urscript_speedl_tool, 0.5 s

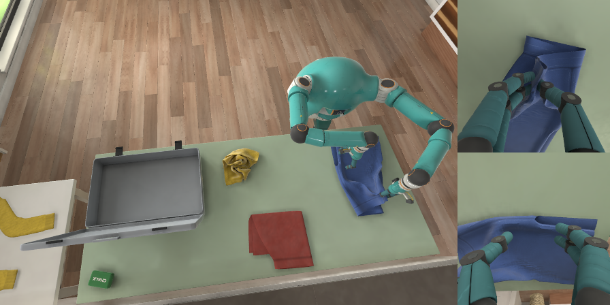R 635 1148 483, 0 100 0, -12 0 99, 69, tips 0 -44 146, 12 43 147, -12 42 147. L 805 1165 291, -4 100 -8, -97 -6 -24, 0, tips 0 8 146, 12 -6 147, -12 -4 147. Base. Camera 1269, 0 91 42, 100 0 0

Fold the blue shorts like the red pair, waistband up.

speedl(in_tool([0.000, 0.000, 0.000, 0.00, 0.00, 0.00]), a=5) # right
rq_move(114) # right
set_thumb([0.000, 0.000, 0.000]) # right
set_index([0.000, 0.000, 0.000]) # right
set_middle([0.000, 0.000, 0.000]) # right
speedl(in_tool([0.013, 0.081, -0.007, -0.10, 0.02, 0.15]), a=5) # left
rq_move(255) # left
set_thumb([0.000, 0.000, 0.000]) # left
set_index([0.000, 0.000, 0.000]) # left
set_middle([0.000, 0.000, 0.000]) # left
set_base([0.000, 0.000, 0.000])
